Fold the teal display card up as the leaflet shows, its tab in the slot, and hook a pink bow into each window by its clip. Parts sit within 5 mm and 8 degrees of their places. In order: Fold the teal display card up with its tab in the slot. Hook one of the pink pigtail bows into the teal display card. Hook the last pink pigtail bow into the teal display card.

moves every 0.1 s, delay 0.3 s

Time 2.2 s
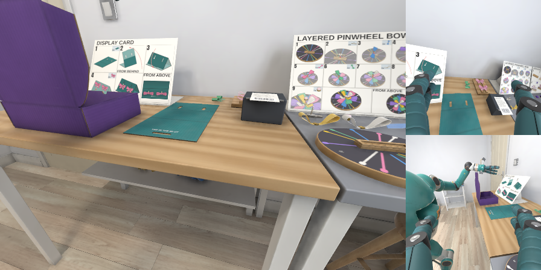C525 R571472275406513531532504595126t500425646i512574647m488574647e625514201 L462457364555521581583475450126t500575645i512426647m488426647e380491286 E516525

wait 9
Rt500501500i500499500m500499500 L501500499t500499500i500501500m500501500
R501502503498503500500t500509500i500491500m500491500 L504501495501502501500t500491500i500509500m500509500
R503504506495506499500t500512500i500488500m500488500 L510502490502505502500t500488500i500512500m500512500
R505507511492510499500t500511500i500489500m500489500 L518503481504510504500t500489500i500511500m500511500
R507510516488515499500t500508499i500490499m500490499 L526504473506514505500t500491500i500511500m500511500
R508512520485518498500t500507500i500489500m500489500 L531505467507517506500t500493500i500511500m500511500
R509513521484520498500t500506500i500489500m500489500 L533507464507518507500t500494500i500504500m500504500
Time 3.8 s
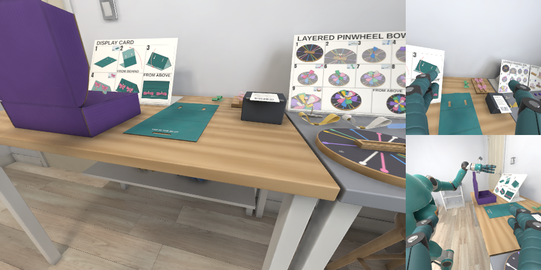C525 R572473276407515535536507593116t500432646i512566647m488566647e625513199 L464457362558520579581477447117t500568646i512434647m488434647e380492286 E516525

R509513522484521498500t500506500i500488500m500488500 L534510464507519507500t500494500i500504500m500504500
R509513522484520498500t500507500i500489497m500489497 L533514466507519507500t500503500i500502500m500502500
R509513523484520498500t500507500i500489493m500489493 L532518467508519507500t500494501i500510500m500510500
R508513523484520497500t500508500i500488487m500488487 L531521467508519507500t500498500i500502500m500502500
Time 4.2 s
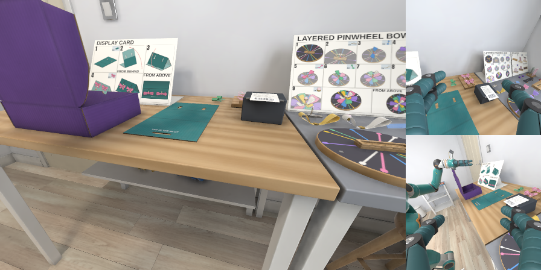C525 R576478285419526553558524578094t500442646i512553647m488553647e629506193 L477459348573519566568490427095t500558646i512445647m488445647e379492285 E516525

R508513523484521497500t500509498i500489486m500489486 L532523467507519507500i500501500m500501500
R508513523484521498500t500509494i500496493m500496493 L531523468507519507500t500499499i500497500m500497500
R508513524484520498500t500509491i500497495m500497495 L532524468507519507500
R507512523485519498500t500510488 L530524470507518507500
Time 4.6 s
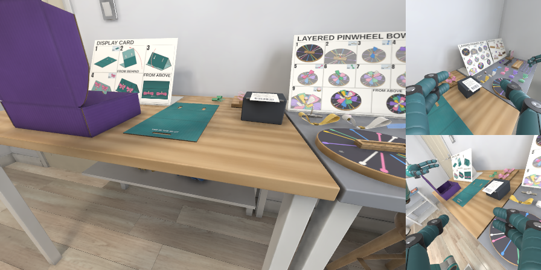C525 R580484295439544566579537549072t500450646i512538641m488538641e634490192 L492467333587521545545505411086t500554647i512451647m488451647e380493285 E516525

R506509518488516499500t500505493i500499498m500499498 L523520477506514505500
R505506512491512499500t500503495e498465515 L515515484504510504500
R505505509493509499500t500502496e499488517 L512512487503508503500
R505505509493508499500t500503498e502505518 L512512488503508503500
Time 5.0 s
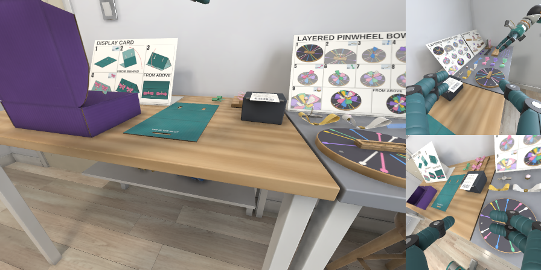C525 R584491305461562568590541515053t500462637i512532631m488532631e638464198 L505477318594527523518519403088t500553646i512448647m488448647e385494291 E516525

R505507512492510499500t500502501i500497499m500497499 L514515486503509504500
R506511518488515499500t500500501i500500501m500500501 L520524481505513505500
R508512523485519499500t500499499i500501500m500501500 L525531476507517506500
R508514525484520498500t500500497i500501500m500501500 L527535474507519507500
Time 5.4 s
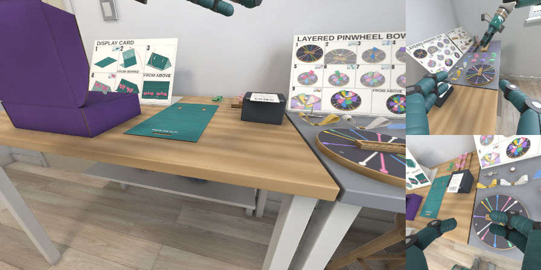C525 R586493310472571565592540496049t500466631i512532631m488532631e638456206 L512483312595530512504525403088t500553646i512448647m488448647e389496294 E516525

R508514525484520497500 L526534474507518508500
R508514525484520497500 L524532476507517507500
R508514525483520498500 L521528479506515506500
R509514525483520498500 L515520485504511504500
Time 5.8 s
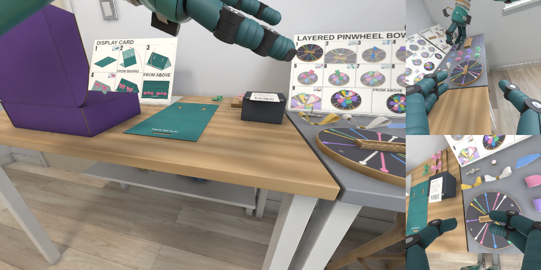C525 R590499318489583554587534465048t500466631i512532631m488532631e636468226 L521496301592538493479533408088t500553646i512448647m488448647e399501299 E516525

R509514524484520497500 L509512491503507503500
R508513523485519497500 L504505496
R506511520487516498500 L501501499
R505508514491511498500
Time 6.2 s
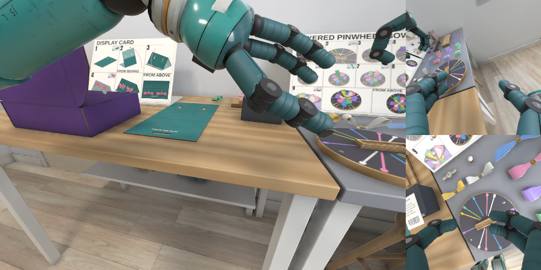C525 R594505329505595532573518434048t500467629i512531630m488531630e627472249 L530507292585547477457538418088t500553646i512448647m488448647e410505304 E516525

R503505508495507499500e489494513
R502502504
hold
hold
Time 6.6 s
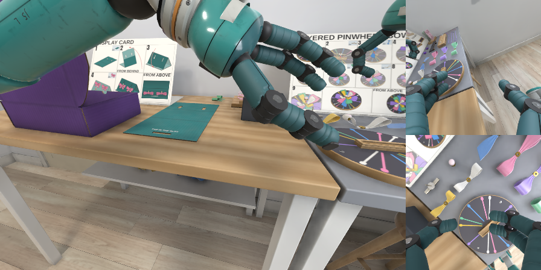C525 R597510337514598511556501417048t500467629i512531630m488531630e617471263 L531509291584549476455538420088t500553646i512448647m488448647e412505304 E516525

L500500500
B500500501
B501498508
B504494519
B506490531
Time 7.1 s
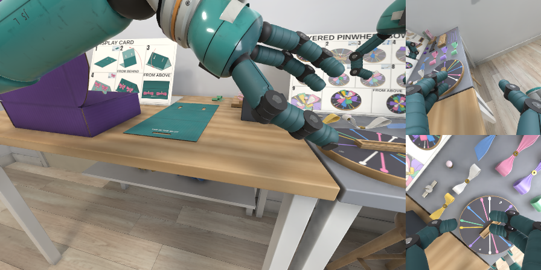C525 R598510338514599509553500415048t500467629i512531630m488531630e616470265 L531509291584549476455538419088t500553646i512448647m488448647e412505304 E516525

B508486542
B510484552
B512481561
B514479568
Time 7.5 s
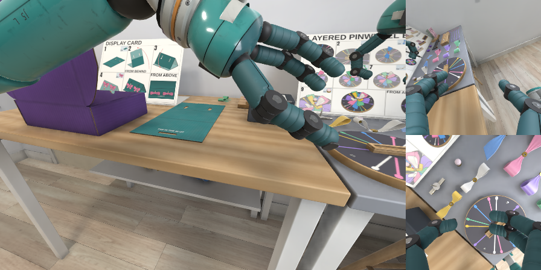C525 R598510338514598510553500415048t500467629i512531630m488531630e616470265 L531509291584549476455538419088t500553646i512448647m488448647e412505305 E516525

B515478572
B516477577
B516476578
L500500500 B516476578
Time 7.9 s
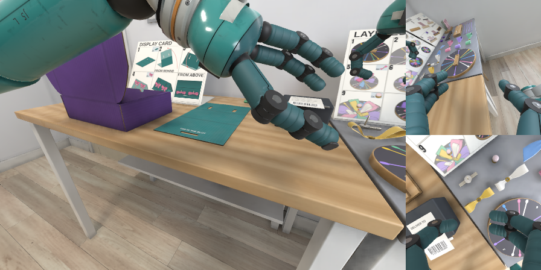C525 R598510338514599509553500415048t500467629i512531630m488531630e616470265 L531509291584549476455538419088t500553646i512448647m488448647e412505305 E516525

B515477575
B514479572
B513481565
B512483557
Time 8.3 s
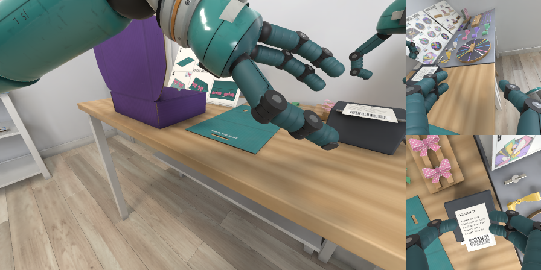C525 R598510338514599509553500415048t500467629i512531630m488531630e616470265 L531509291584549476455538419088t500553646i512448647m488448647e412505305 E516525

B510485549
B507488538
B504491526
B502495515
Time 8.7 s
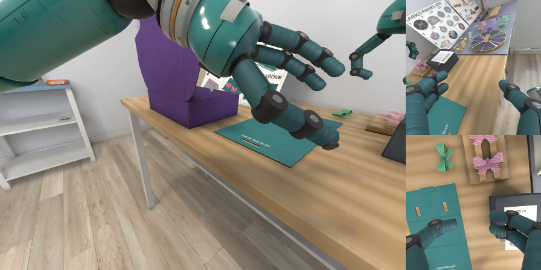C525 R598510338514599509553500415048t500467629i512531630m488531630e616470265 L531509291584549476455538419088t500553646i512448647m488448647e412505305 E516525

hold
hold
hold
hold
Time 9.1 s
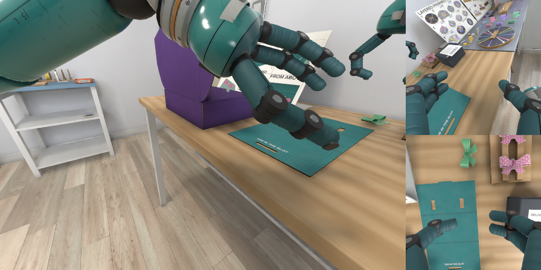C525 R598510338514599509553500415048t500467629i512531630m488531630e616470265 L531509291584549476455538419088t500553646i512448647m488448647e412505305 E516525

hold
E493500
E471500
E439500
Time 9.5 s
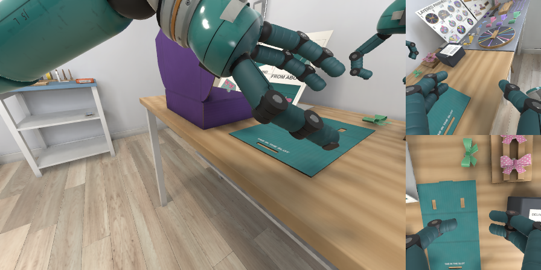C525 R598510338514598510553500415048t500467629i512531630m488531630e616470265 L531509291584549476455538419088t500553646i512448647m488448647e412505305 E516525

E408500
E388500
E385500
E400500
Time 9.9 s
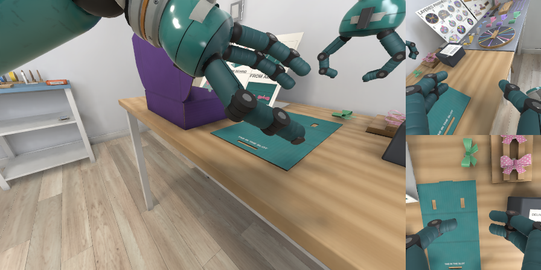C525 R580510351513598512565500424048t500467629i512531630m488531630e609470281 L521509295587549489467538414088t500553646i512448647m488448647e401505290 E507525

E432500
hold
hold
hold
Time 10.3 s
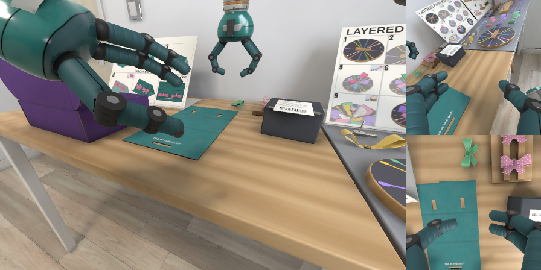C525 R517510373506599516592500462048t500467629i512531630m488531630e574470324 L489509297582549529510538408088t500553646i512448647m488448647e384505239 E481525

hold
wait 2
R499511502498500501500
R499523505495500502500
R498538508491499502500
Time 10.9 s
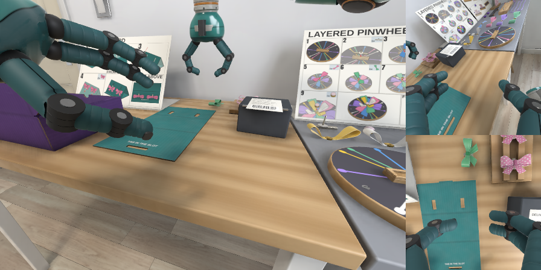C525 R505510374505598517595500470048t500467629i512531630m488531630e566470330 L484509296580549535517538409088t500553646i512448647m488448647e384505229 E476525

R497547510490499503500
R498550508492499502500
R499547505495499502500
R499538502
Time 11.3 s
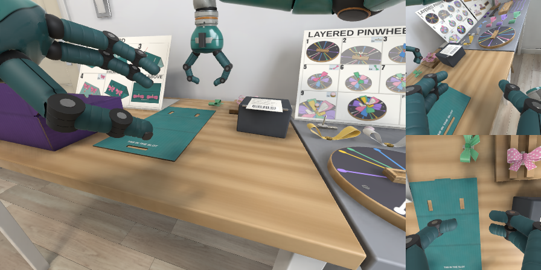C525 R504520376503600509595500470048t500467629i512531630m488531630e564474330 L484509296580549536517538409088t500553646i512448647m488448647e384505229 E476525

R500528501
R500517500500500500500
R500508500
R500503500
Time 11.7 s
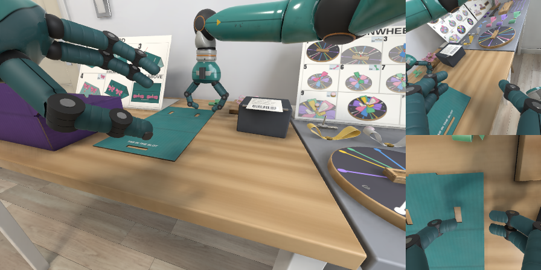C525 R503539378500600500596500471048t500467629i512531630m488531630e559482328 L484509296580549536517538409088t500553646i512448647m488448647e384505229 E476525

hold
Rt500500501
hold
Rt500503501i500496500m500496500
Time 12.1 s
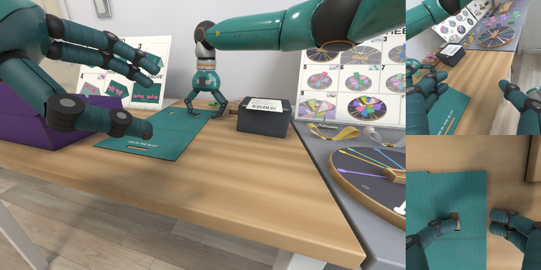C525 R503544378500600500596501471047t500467629i512531630m488531630e559484328 L484509296580549536517538409088t500553646i512448647m488448647e384505229 E476525

Rt500507500i500495500m500495500
hold
Rt500505500i500495500m500495500
Rt500498500i500495500m500495500
Rt500501500i500498500m500498500
R500502500t500502499i500498499
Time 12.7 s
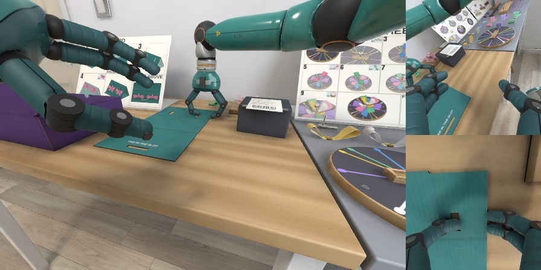C525 R503544378500600500596500471038t500472629i512527630m488527630e559484328 L484509296580549536517538409088t500553646i512448647m488448647e384505229 E476525

R499503500i500500499
Rt500505499i500498500m500498500
Ri500498500
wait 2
R501502499 L499502502
R501501499 L497504505
R504500497500499500500 L495508509
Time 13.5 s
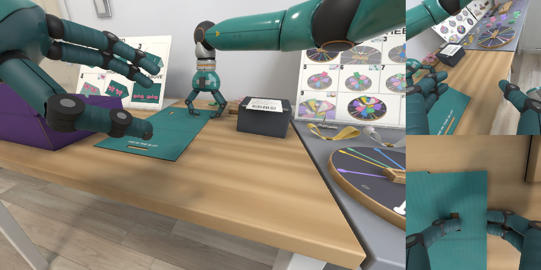C525 R503544378500600500596500471037t500472629i512527630m488527630e559484328 L484509296580549536517538409088t500553646i512448647m488448647e384505229 E476525

R507499494500497500500 L493511513500499500500
R509499492500494500500 L490513517
R508499490500491500500i500497499m500497499 L489515519
R505499490500489500500 L488517519
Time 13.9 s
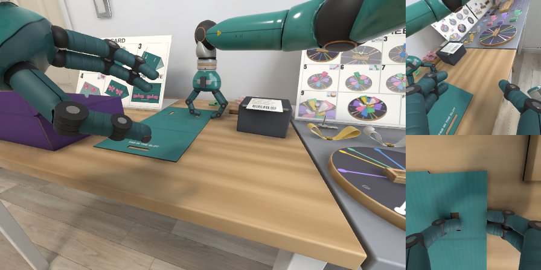C525 R504544377500600500596500472037t500472630i512526630m488526631e560484328 L482511298580549536517538409088t500553646i512448647m488448647e384506229 E476525

R502500491500488500500t500505498i500496499m500496499 L488517519500499500500
R500500492500487500500 L489515518
R499500493500486500500t500506497i500495498m500495498 L490514516500499500500
R497500494500487500500 L491513512
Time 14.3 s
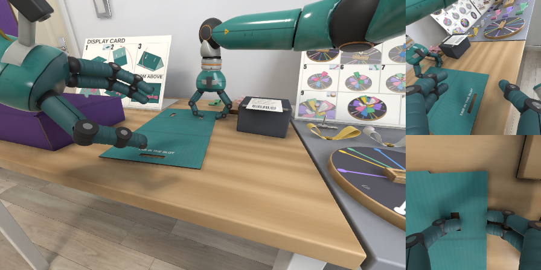C525 R507543373500600500599500486037t500473630i512526631m488526631e566485327 L477518306580549536518538409088t500553646i512448647m488448647e385508229 E476525

R496500494500489500500t500508497i500494498m500494498 L492511509
R497500496500492500500 L494507506
R499500498499494500500 L497503504
R499500499t500509496i500493498m500493498
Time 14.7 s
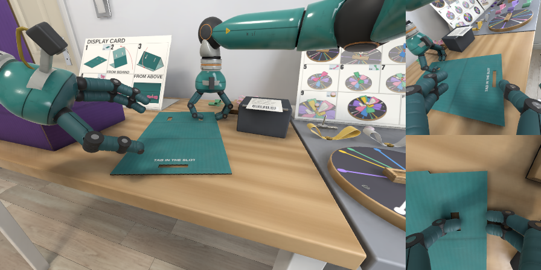C525 R506543370500600500600500505037t500473630i512526630m488526631e568485327 L473524313579548537519538409088t500553646i512448647m488448647e387510230 E476525

hold
Rt500511495i500492497m500492497
hold
Ri500491497m500491497 L499501500
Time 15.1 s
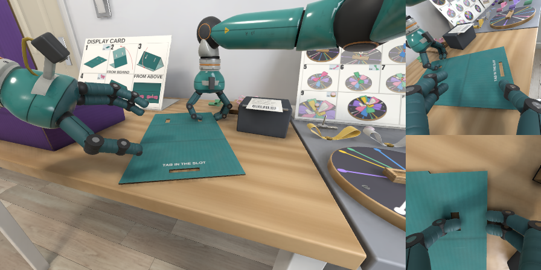C525 R506543369500600500599500513036t500473630i512526631m488526631e567484327 L472525314579549537519538409088t500553646i512448647m488448647e387510230 E476525

Rt500512494i500490497m500490496 L498507500500501500500
L497514500500502500500
Rt500513493 L497518500500502500500
L497518500500502500500
Rt500514493i500489496m500489496 L498514500
L500508500
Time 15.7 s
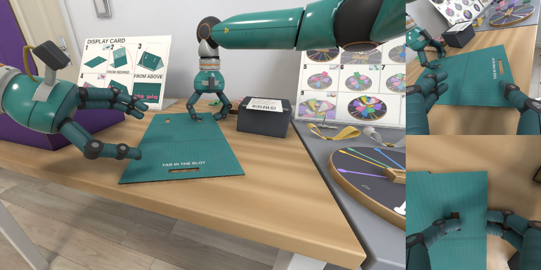C525 R506543369500600500599500513036t500473630i512526631m488526631e567484327 L471528314580549536518538409088t500553646i512448647m488448647e388512229 E476525

Rt500515492i500488495m500488495
hold
Rt500516491i500487495m500487495
Lt500501500
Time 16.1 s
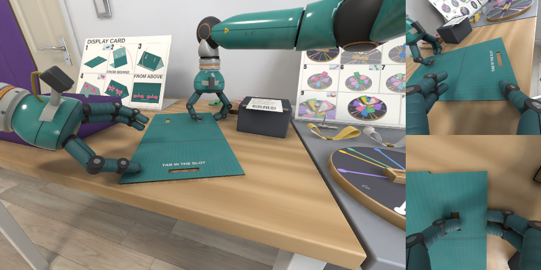C525 R506543369500600500599500513036t500473630i512526631m488526631e567484327 L471534314580548534516538409088t500553646i512448647m488448647e389514228 E476525

Rt500517491i500486495
Rm500486494 L500504500
L500507501
L500508501
R500500500 L500509501t500502500
hold
Lt500503500
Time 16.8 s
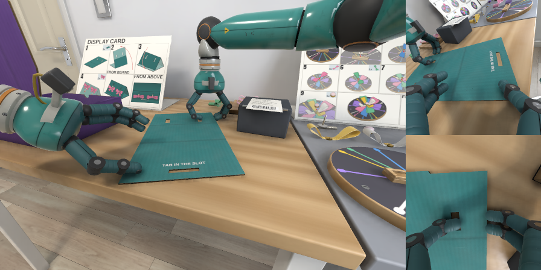C525 R506543369500600500599500512036t500473630i512526631m488526631e567485328 L471534314581548534516537409087t500552645i512448647m488448647e389514228 E476525

hold
hold
R500497499502500500500 L500509500
R500493499505500501500 L500510500t500504501
R500488498510500501500
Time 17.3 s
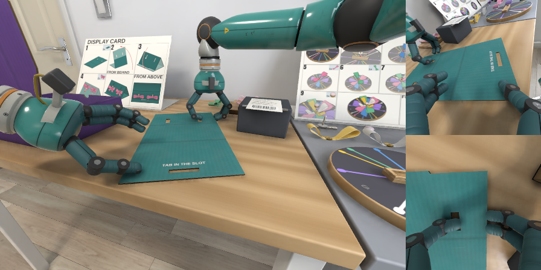C525 R506543369500600500599500512036t500473630i512526631m488526631e567485328 L471534314581548533516536408087t500552645i512448647m488448647e390514229 E476525

R500484497514500502500
R500480495516500502500 L500510501t500505500
R500479493517500502500
R500478492518500502500 Lt500506500
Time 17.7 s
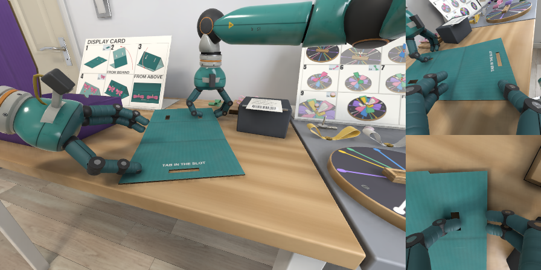C525 R506540369499599511599500512036t500473630i512526631m488526631e571483327 L471534314581548533516536408086t500551646i512448647m488448647e390514229 E476525

R501479491518500502500
R501479489518499503500 Lt500506500
R501480487518499503500
R501482486517500502500
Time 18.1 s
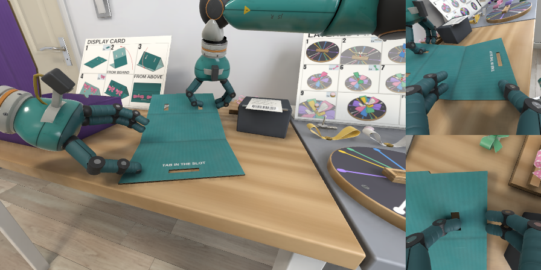C525 R506531367496593536599499512036t500473630i512526631m488526631e579480326 L471534314581548533516536408087t500552646i512448647m488448647e390514229 E476525

R501482485518500502500t500518489 Lt500506499
R501483484518500502500
R501485483518500502500
R501486482518499502500
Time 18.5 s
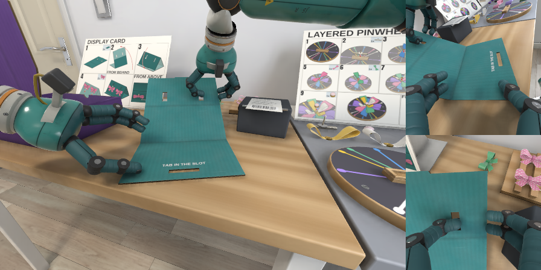C525 R507522362493580560599500512036t500473630i512526631m488526631e585478324 L471534314581548533516536408087t500552646i512448647m488448647e390514229 E476525

R501487482517499502500 Lt500506500
R501490484515500502500
R499493486512500502500e493492504
R499494487510499501500e488467509 Lt500507500
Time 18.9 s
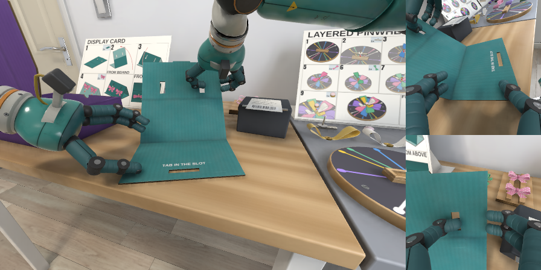C525 R508515355491561579599500512036t500473630i512526631m488526631e587479324 L471534314581548533516536408087t500553645i512448647m488448647e390514229 E476525

R498496489508499501500e483455511
R500497493505500501500e483459508
R501499497502500501500e491474504
R500500499
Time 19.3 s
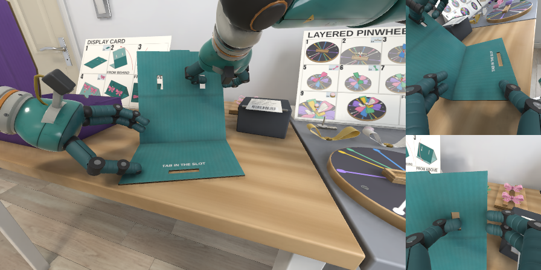C525 R508512350489546588599499512036t500473630i512526631m488526631e583475325 L471535314581548533516536408088t500553645i512448647m488448647e390514229 E476525

hold
hold
Rt500513493i500490497m500490496
Rt500504498i500497499m500497499
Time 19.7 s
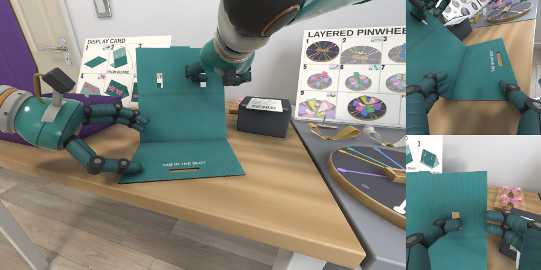C525 R508511349489542590599499512036t500473630i512526631m488526631e579464327 L471534314581548533517536408088t500553645i512448647m488448647e390514229 E476525

Rt500499500i500501500m500501500
Rt500497500i500502500m500503500 Lt500507500
Rt500496500i500504500m500504500
Rt500493500i500506500m500506500
Rt500495500i500504500m500504500
Rt500497499
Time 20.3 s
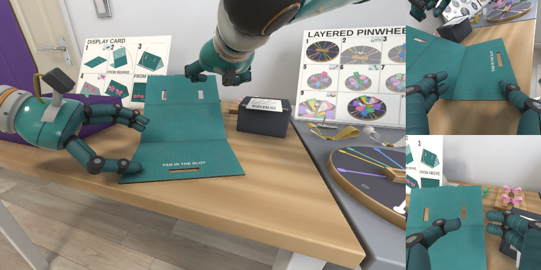C525 R508511348489542590599500512038t500472630i512527631m488527631e579464327 L471534314581548533517536408088t500553645i512448647m488448647e390514229 E476525

Rt500500499
Rm500500499
hold
hold
Lt500508500
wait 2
R500501502 Lt500508499
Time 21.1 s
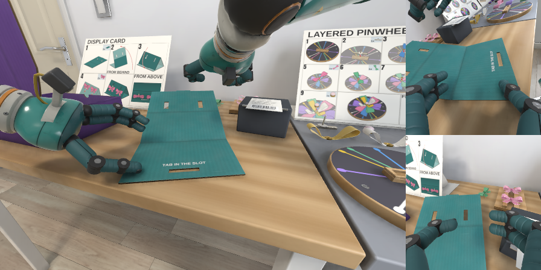C525 R508511348489542590599500512047t500467629i512532631m488532630e579464327 L470534314581548533517536408088t500553646i512448647m488448647e390514229 E476525

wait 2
R499501501500499499500
R497501504498496497500
R494501508495491494500
R490502512491486490500
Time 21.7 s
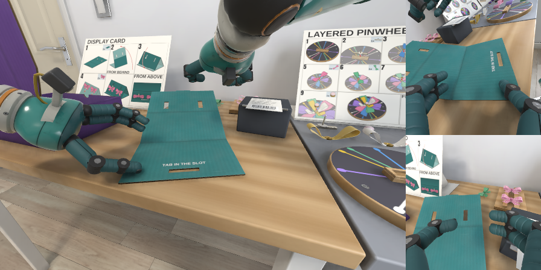C525 R508511349489543590599500512047t500467629i512532631m488532630e579464327 L470534314581548533517536408088t500553646i512448647m488448647e390514229 E476525

R486503514489482487500
R485503516488479486500
R485503517488479486500
R485503517488479486500
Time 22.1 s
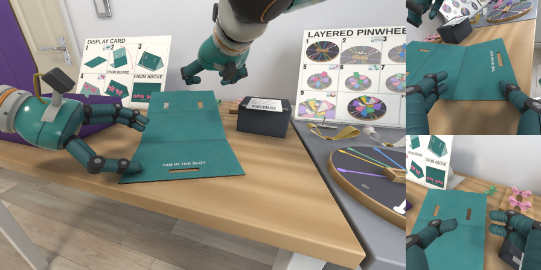C525 R505512352481552583596490528047t500467629i512532631m488532630e583459326 L470534314581548533517536408088t500553646i512448647m488448647e390514229 E476525

R485504516488479486500e497482499
R485503516487479486500
R484503516488479485500
R484504517488479485500
